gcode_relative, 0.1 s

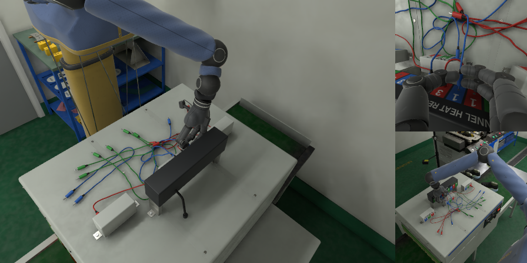R 895 -171 102, 0 -27 -96, -3 96 -27, 2, tips 0 -15 160, 15 8 161, -15 11 161. Base. Camera 1302 -660 887, -41 54 -74, 73 68 9

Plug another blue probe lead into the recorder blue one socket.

G91 G1 X2.2 Y0.2 Z0.1 A0.0 B0.0 C0.0 S0.0
